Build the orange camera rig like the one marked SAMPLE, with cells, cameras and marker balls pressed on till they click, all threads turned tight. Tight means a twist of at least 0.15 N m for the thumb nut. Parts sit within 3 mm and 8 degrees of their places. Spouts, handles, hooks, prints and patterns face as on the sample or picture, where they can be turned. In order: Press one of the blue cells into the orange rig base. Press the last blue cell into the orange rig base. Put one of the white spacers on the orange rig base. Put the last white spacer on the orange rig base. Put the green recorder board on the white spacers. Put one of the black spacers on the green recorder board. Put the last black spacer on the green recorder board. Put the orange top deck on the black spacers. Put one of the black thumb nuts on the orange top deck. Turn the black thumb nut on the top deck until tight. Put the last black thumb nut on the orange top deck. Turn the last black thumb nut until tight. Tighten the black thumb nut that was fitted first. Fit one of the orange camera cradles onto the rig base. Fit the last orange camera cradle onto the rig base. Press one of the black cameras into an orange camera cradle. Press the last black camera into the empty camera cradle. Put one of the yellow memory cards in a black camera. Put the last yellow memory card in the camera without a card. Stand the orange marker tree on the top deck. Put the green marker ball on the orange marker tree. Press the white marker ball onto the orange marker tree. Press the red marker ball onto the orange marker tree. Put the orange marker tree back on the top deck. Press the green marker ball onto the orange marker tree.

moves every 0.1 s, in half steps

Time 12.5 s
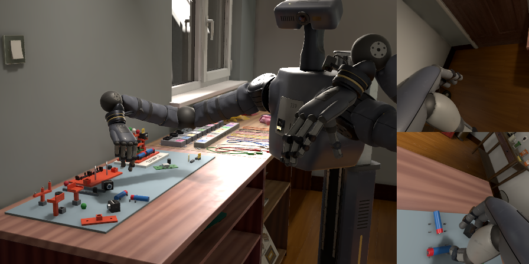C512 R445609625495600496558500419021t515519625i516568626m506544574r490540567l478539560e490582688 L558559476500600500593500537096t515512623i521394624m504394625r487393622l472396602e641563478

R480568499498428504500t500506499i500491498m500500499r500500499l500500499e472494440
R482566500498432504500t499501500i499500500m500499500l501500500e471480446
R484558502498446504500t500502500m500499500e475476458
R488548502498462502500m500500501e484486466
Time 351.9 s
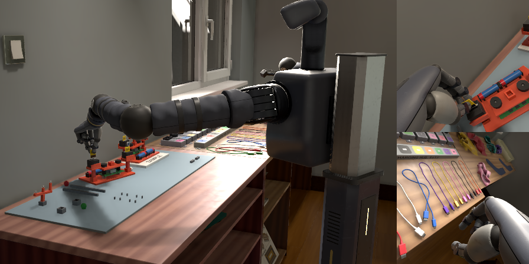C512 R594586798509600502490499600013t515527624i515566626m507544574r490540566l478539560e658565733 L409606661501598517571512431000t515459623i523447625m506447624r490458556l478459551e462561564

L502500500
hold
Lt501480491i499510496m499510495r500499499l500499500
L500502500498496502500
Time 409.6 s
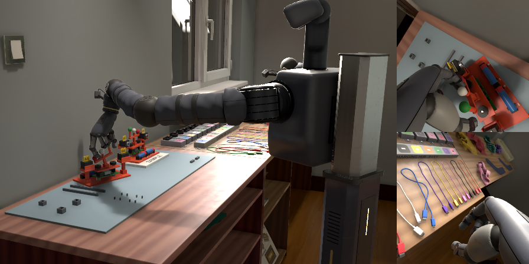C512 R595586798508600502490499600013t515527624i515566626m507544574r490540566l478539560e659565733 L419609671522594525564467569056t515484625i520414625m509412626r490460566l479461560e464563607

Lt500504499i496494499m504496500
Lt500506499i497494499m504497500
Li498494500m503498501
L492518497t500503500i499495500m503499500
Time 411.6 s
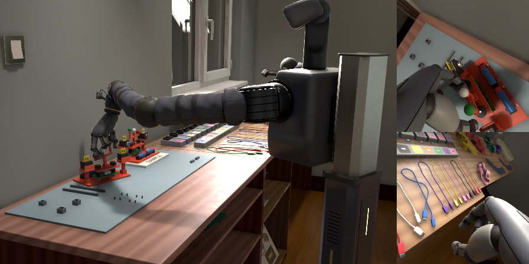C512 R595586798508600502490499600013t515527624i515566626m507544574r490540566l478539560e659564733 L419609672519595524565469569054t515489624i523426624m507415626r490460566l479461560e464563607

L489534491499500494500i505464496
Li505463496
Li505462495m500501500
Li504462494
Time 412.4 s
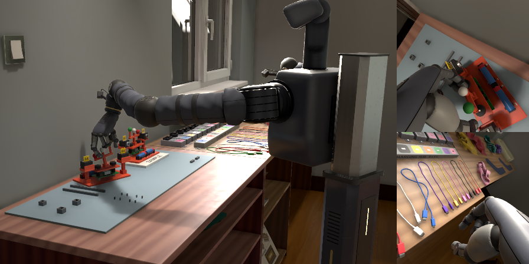C512 R595586798508600502490499600013t515527624i515566626m507544574r490540566l478539560e659564733 L420608673519595524566469569057t515489624i524419625m506416625r490460566l479461560e464563608

L486490484m501502500
L488486484503496492500i500475493e495482491
L499480496i498509502m500500501e497482496
L502482498506500497500i497525506
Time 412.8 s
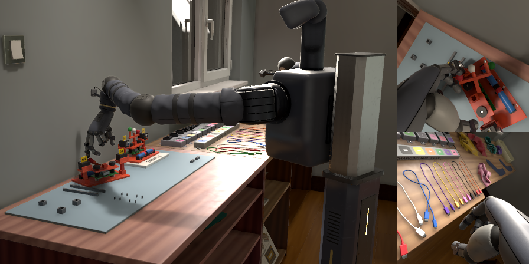C512 R593586797509600502490499599013t515527624i515566626m507544574r490540566l478539560e658564734 L417605670524593526563464569071t515490624i526389620m507418625r490460566l479461560e463560606

R506504503 L502490502509500493500i498527505
R502502500 L496496499509500491500i499518502
L494498497509500491500
R498500498 L497496496507500491500
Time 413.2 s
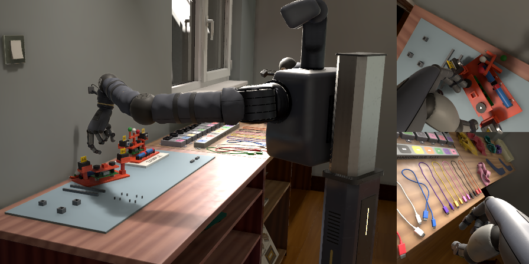C512 R594586798509600502490499600013t515527624i515566626m507544574r490540566l478539560e659564733 L418603671529590532561457566058t515490624i524416625m506417626r490460566l479461560e463560605

R498500500 L501496496505500495500
L500498498
hold
L498498500
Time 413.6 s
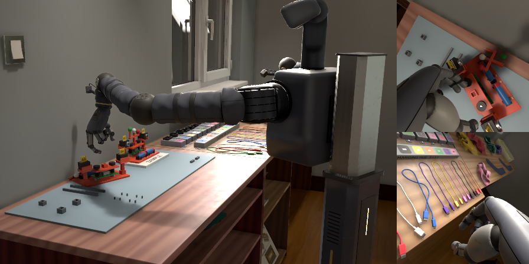C512 R594586798509600502490499600013t515527624i515566626m507544574r490540566l478539560e658564733 L418603671531589534560454565058t515489624i524416625m506417626r490460566l479461560e463560604

L500496500
L502496500
L502494500
L500490500
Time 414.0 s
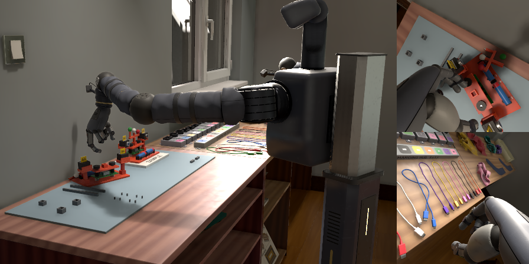C512 R594586798509600502490499600013t515527624i515566626m507544574r490540566l478539560e658564733 L418602671531589534560454565058t515489624i524416625m506417626r490460566l479461560e463559604

L500484498
L500478498
L500474500
L500474502
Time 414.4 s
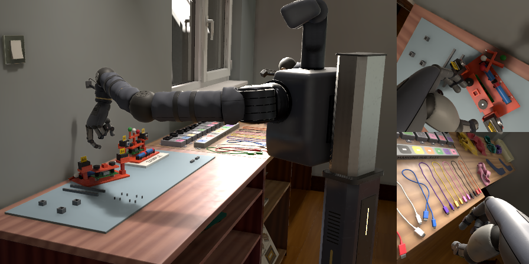C512 R594586798509600502490499600013t515527624i515566626m507544574r490540566l478539560e658564733 L418598671531589534560454565058t515489624i524416625m506417626r490460566l479461560e462557605

L500482500
hold
hold
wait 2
Lt500504500i498496501m499507498
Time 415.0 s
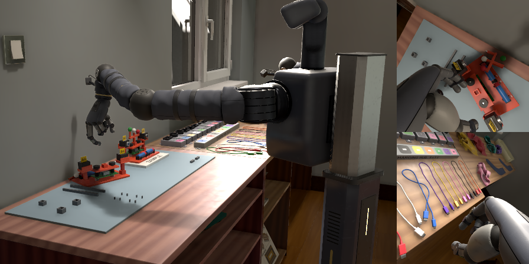C512 R594586798509600502490499600013t515527624i515566626m507544574r490540566l478539560e658564733 L418595671531589534560454565058t515489624i524416625m506417626r490460566l479461560e462556605

Lt500511501i496488501m499526485
Lt500518500i494483500m499536466
Lt500518499i494483498m500528459
Lt500512498i495490498m501514465
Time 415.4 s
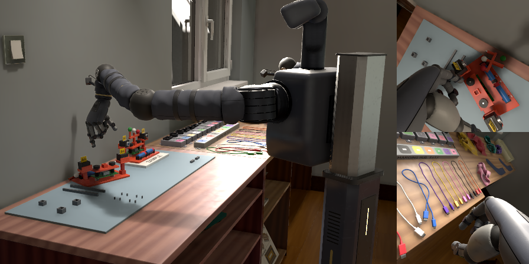C512 R594586798509600502490499600013t515527624i515566626m507544574r490540566l478539560e658564733 L418595671531589534560454565066t515506625i518398625m505453594r490460566l479461560e462556605

hold
Lm501501492
hold
Lm500500499
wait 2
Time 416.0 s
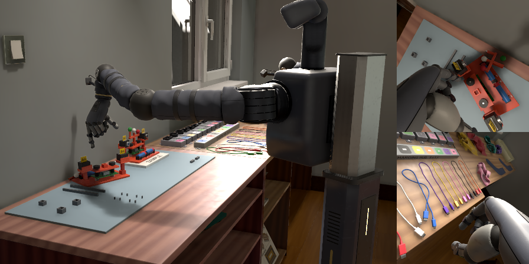C512 R594586798509600502490499600013t515527624i515566626m507544574r490540566l478539560e658564733 L418595671531589534560454565072t515512623i516394624m506456575r490460566l479461560e462556605

hold
L494504499501508504500t500494501i499513502
L488510500501516506500t500489501i499518502
L478518497502530512500t500485501i500516501
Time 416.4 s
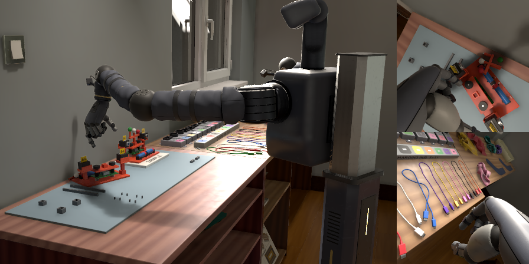C512 R594586798509600502490499600013t515527624i515566626m507544574r490540566l478539560e658564733 L416596671531589532567455560057t515504624i515409626m506456574r490460566l479461560e462557604

L470524496504542517500t500487500i500512500
L462532495508552519500t500488500i500511500
L458536497511558522500t500487500i500512500
L456536494515562522500t500487500i500512500
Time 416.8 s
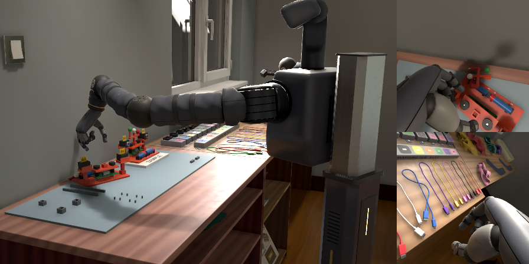C512 R594586798509600502490499600013t515527624i515566626m507544574r490540566l478539560e658564733 L408603670529592526590465526034t515488624i515423625m506456574r490460566l479461560e461560598

L456536494518562520500t500489500i500512500
L458538495520560517500t500491500i500507500e497520463
L463540493521556513500t500491500i500506500
L469546494517544510500t500501500i500502500
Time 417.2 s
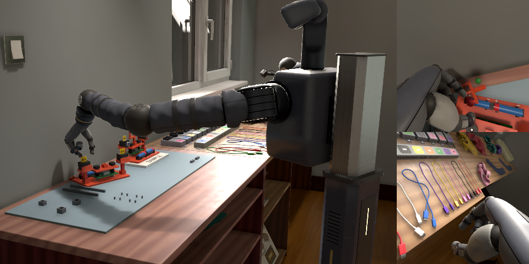C512 R594586798509600502490499600013t515527624i515566626m507544574r490540566l478539560e658564733 L399612668530592525595474481017t515476624i515432626m506456574r490460566l479461560e461565590

L476550497513532508500t501497499i501508498m500500499r500500499l500500499
L488550498508518503500t500498500i500502500m500501500r499500500l501500500
L496544499t500495500m500500501r499500500
L500524502502502500500m500500501r500500501
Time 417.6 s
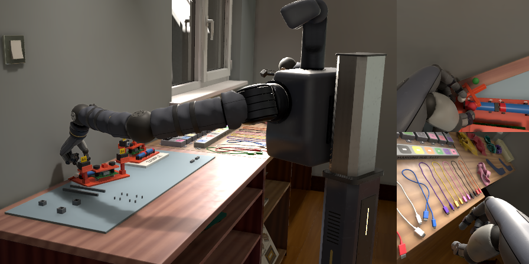C512 R594586798509600502490499600013t515527624i515566626m507544574r490540566l478539560e658564733 L397622668531591526592477470013t515474624i515435626m506457575r490460566l479461560e462570591

L500508500i500502500m500499500
Lt500494499i500507498m500500498r500500499l500500499
Lt500498500i499500500m500500499r500499500l499500500
Li500498500m500500501r500499500l500500501
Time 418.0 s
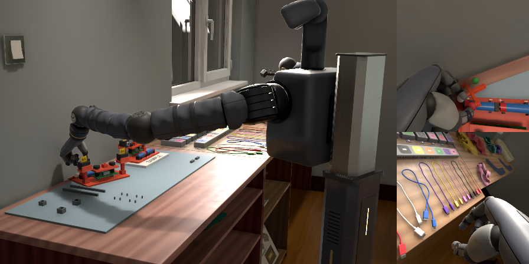C512 R594586798509600502490499600013t515527624i515566626m507544574r490540566l478539560e658564733 L397622668531591526592477469008t515470624i515438625m506457573r490460566l478461559e462571591

L502504500m500500501r500500501l500500501
L504508501t500501500i500498500l501500500
L506510501
L506510501
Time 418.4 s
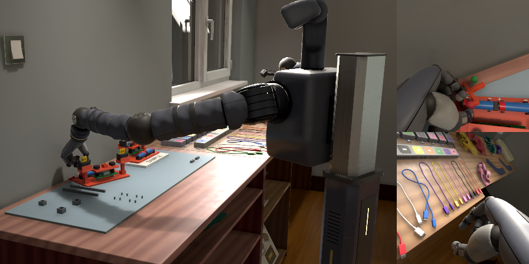C512 R594586798509600502490499600013t515527624i515566626m507544574r490540566l478539560e658564733 L398623668531591526592477469011t515472624i515435625m506456574r490460566l479461560e462572591

L506510503
L506510503
L506510503
L504508501
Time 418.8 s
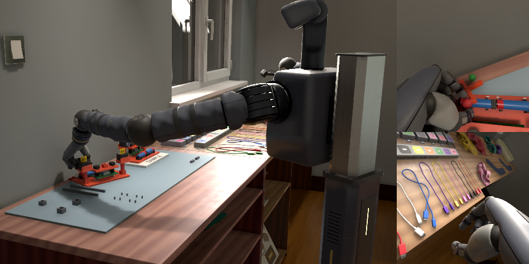C512 R594586798509600502490499600013t515527624i515566626m507544574r490540566l478539560e658564733 L399626669531591526592478469011t515472624i515435625m506456574r490460566l479461560e463573590

L502504500
L502502500
L500502500
hold
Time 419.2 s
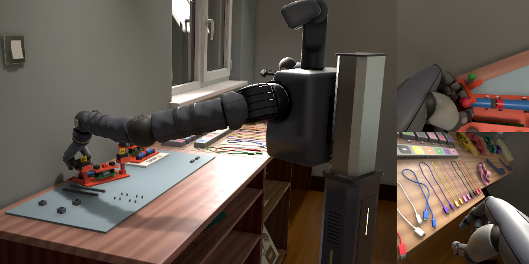C512 R594586798509600502490499600013t515527624i515566626m507544574r490540566l478539560e658564733 L399626669531591526592478469011t515472624i515435625m506456574r490460566l479461560e463573590

L500500500
hold
Lt500496500i500503500
Lt500495500i500504500
L500500500
L500500500498498502500t500496500i500504500
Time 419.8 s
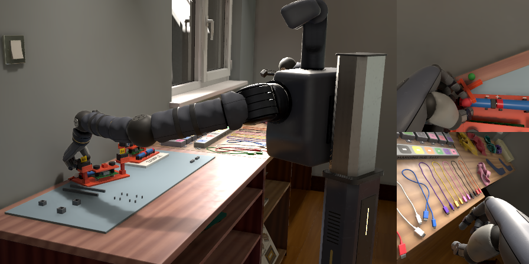C512 R594586798509600502490499600013t515527624i515566626m507544574r490540566l478539560e658564733 L399626669531591526592477469006t515468624i515438625m506457574r490460566l479461560e463573590

Lt500498499i500503499
L502500500500500500500t500492497i501509497m500500498r500500498l500500498
Lt501486495i502515495m500500497r500500497
Lt502484495i503516494m500500497l501500497
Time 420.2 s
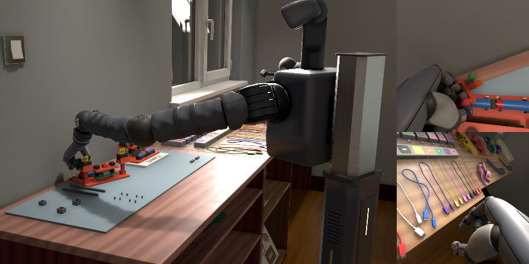C512 R594586798509600502490499600013t515527624i515566626m507544574r490540566l478539560e658564733 L399626669530592526593478470004t515467624i515438625m506456573r490460565l479461559e463573590

Lm500500497r500500497
Li503516494m500500497r500500497l501499497
Lm500500497r500500497
Lm500500497r500500497l500500498
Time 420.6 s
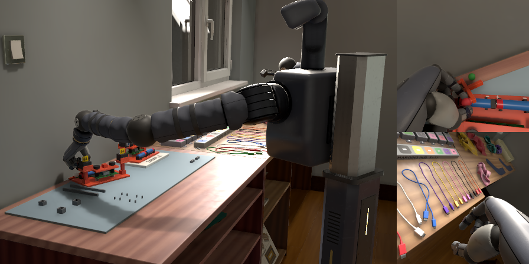C512 R594586798509600502490499600013t515527624i515566626m507544574r490540566l478539560e658564733 L399626669530592526593478470003t515466624i516439625m507456569r490460561l479460555e463573590

Lm500500497r500500497l500500498
L500500500
L500498500m500500497r500499497l500499498
L500494500
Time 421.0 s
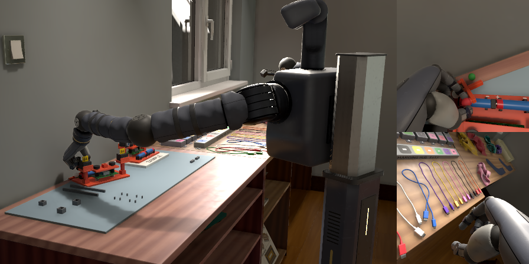C512 R594586798509600502490499600013t515527624i515566626m507544574r490540566l478539560e658564733 L399626669530592526593478470003t515466624i516439625m507456566r490460559l479460553e463573590

L500492500
L500490500m500499498r500499499l500499499
Lt501491497i501510497
L500496500t501495499i500506499r499499499l500499499
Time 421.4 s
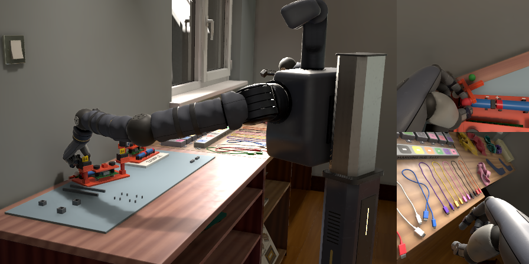C512 R594586798509600502490499600013t515527624i515566626m507544574r490540566l478539560e658564733 L399625669531592526593478470004t515466624i516439625m507455563r490459557l478459551e462572590

Li500506498r499498499
hold
Lr500499500
hold
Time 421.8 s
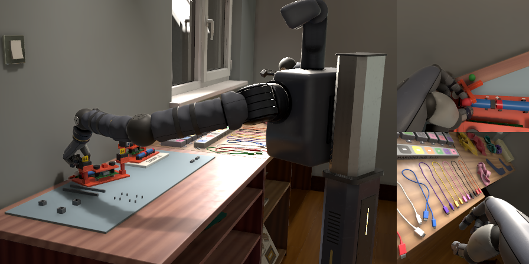C512 R594586798509600502490499600013t515527624i515566626m507544574r490540566l478539560e658564733 L399625669531592526593478470005t516467624i515439625m507455563r490457556l478458551e462572590

hold
L500496500
L500492500
L500488500t501495499i501505499m500500501r500500501l501500501
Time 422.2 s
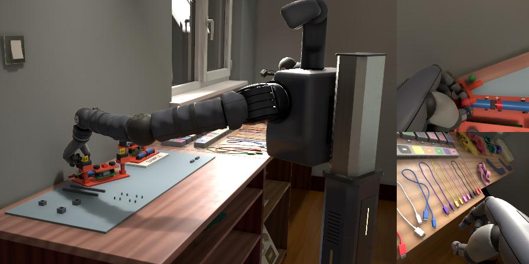C512 R594586798509600502490499600013t515527624i515566626m507544574r490540566l478539560e658564733 L399624669531592526593478470005t516467624i515439625m507455563r490457556l478458551e462572590

L500488500m500500502
L500488500t500495499r500501501
L500488500t500496499l500501501
Lr500501501
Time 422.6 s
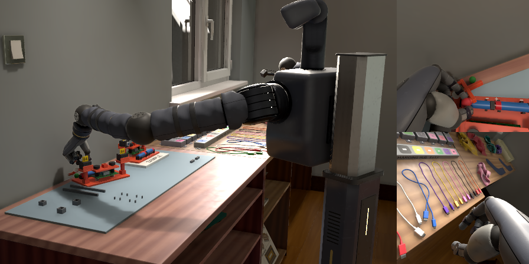C512 R594586798509600502490499600013t515527624i515566626m507544574r490540566l478539560e658564733 L399621669530592526593478470005t516467624i516438625m507455565r490458558l478459552e462571590

hold
Lm500501501
hold
Lt500494498i501507498
L500494500t500492497i501509497m500499499r500499499
L500486500i501510497m500499498l500499499
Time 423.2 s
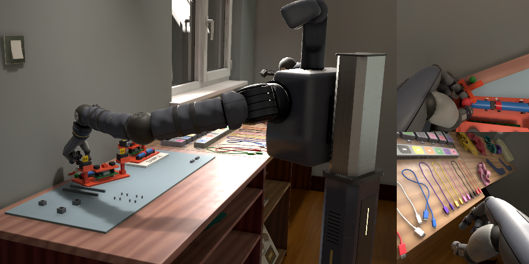C512 R594586798509600502490499600013t515527624i515566626m507544574r490540566l478539560e658564733 L399621669531592526593478470004t515466624i516439625m507456565r490458558l478459553e462571590

L500476500t501491498r500499498
L500468498l500499499
L499462494496502501500m500500499
L500460488492504503500
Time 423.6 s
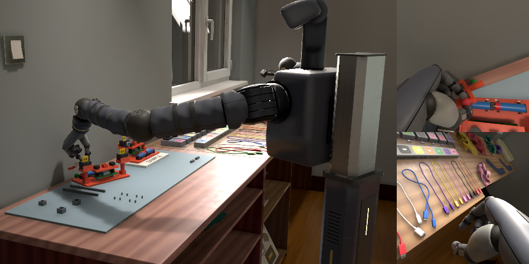C512 R594586798509600502490499600013t515527624i515566626m507544574r490540566l478539560e658564733 L399615669530592525593478470004t515466624i515439625m507455564r490457556l478458551e461569589

L499458480487508504500
L497458473485510508500e493472491
L496464467479512509500e497472490
L495472461474514511500e497474492
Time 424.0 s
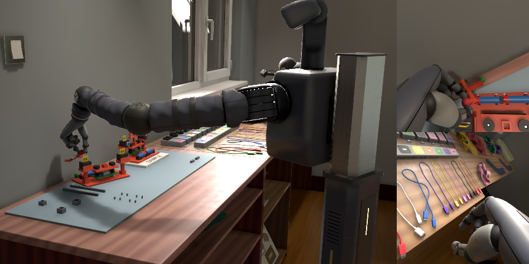C512 R594586798509600502490499600013t515527624i515566626m507544574r490540566l478539560e658564733 L398607664527595515592479467004t515466624i515439625m507455563r490457556l478458551e460563588

L496476455472516513500
L496480451470518516500
L497482449470518516500
L495482449470518516500
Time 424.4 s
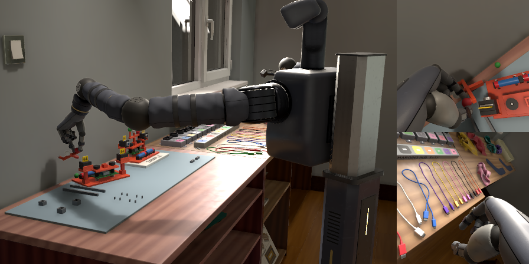C512 R594586798509600502490499600013t515527624i515566626m507544574r490540566l478539560e658564733 L397603653517598491590481460004t515466624i515439625m507455563r490457556l478458551e460559584

L496484451470518516500
L496488451471516518500
L497492449471516518500
L497498449471516518500
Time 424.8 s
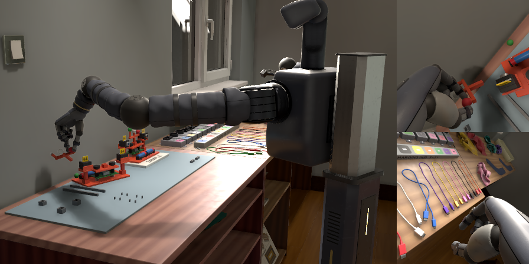C512 R594586798509600502490499600013t515527624i515566626m507544574r490540566l478539560e658564733 L395599640500594467586483452004t515466624i515439625m507455563r490457556l478458551e460557578

L497508449471516520500
L499516449471516520500
L499522447471516520500
L497526447473516521500t501490497i502511497
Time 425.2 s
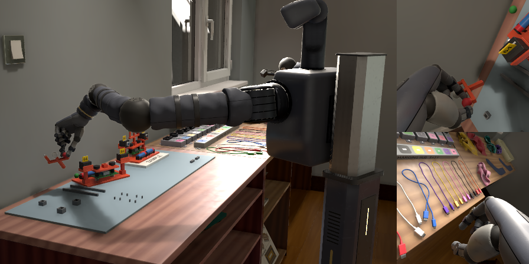C512 R594586798509600502490499600013t515527624i515566626m507544574r490540566l478539560e658564733 L394602629481584449582485445004t515466624i515439625m507455563r490457556l478458551e461558569

L497530447473516521500t501491497i502510497
L497530447475516523500
L497532447475516523500
L497532447475514523500
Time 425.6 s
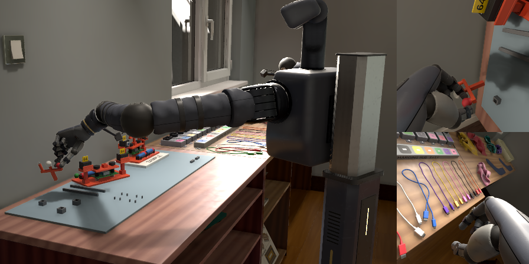C512 R594586798509600502490499600013t515527624i515566626m507544574r490540566l478539560e658564733 L392607617462568437578487438004t515466624i516439625m507455563r490457556l478458551e463560560

L496532451477512521500
L498532455479512519500e510502473
L499528464484510516500e509498475
L498524471488508515500
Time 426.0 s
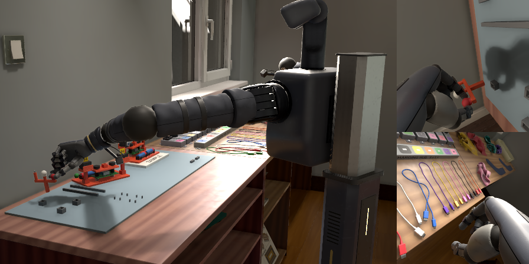C512 R594586798509600502490499600013t515527624i515566626m507544574r490540566l478539560e658564733 L391613607447551432574489434004t515466624i516439625m507455563r490457556l478458551e466561554

L499522478491506511500
L500518486493504507500
L501510492
hold
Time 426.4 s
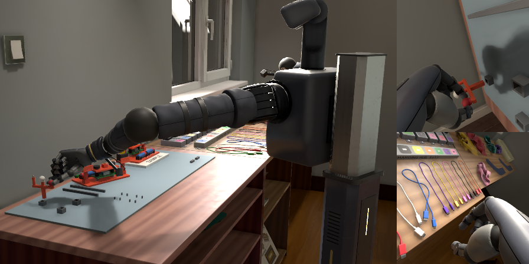C512 R594586798509600502490499600013t515527624i515566626m507544574r490540566l478539560e658564733 L391617604442545432573489432004t515466624i516439625m507455563r490457556l478458551e466561552

hold
L500500500
hold
L498502498501500508500
L497504496502500514500
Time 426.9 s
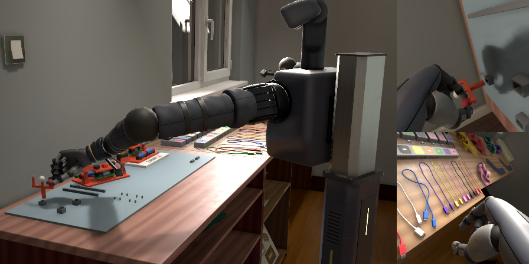C512 R594586798509600502490499600013t515527624i515566626m507544574r490540566l478539560e658564733 L391617603442544432573491432004t515466624i516439625m507455563r490457556l478458551e466562552

L499510496503500510500
L500512498501500504500
L500508500
hold
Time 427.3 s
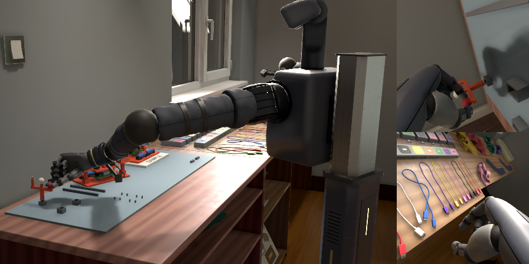C512 R594586798509600502490499600013t515527624i515566626m507544574r490540566l478539560e658564733 L390619603439541432573496432004t515466624i516439625m507455563r490457556l478458551e467563552

hold
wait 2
L500502500
L500504500
L502506500
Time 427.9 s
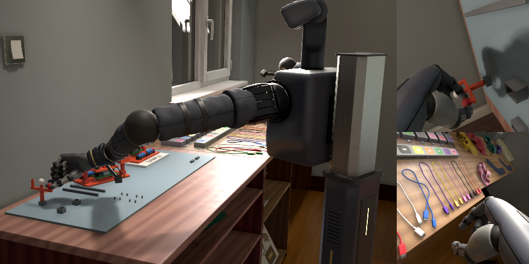C512 R594586798509600502490499600013t515527624i515566626m507544574r490540566l478539560e658564733 L390619603439541432573495432004t515466624i516439625m507455563r490457556l478458551e467563552

L502506500
L500504500
hold
hold
hold
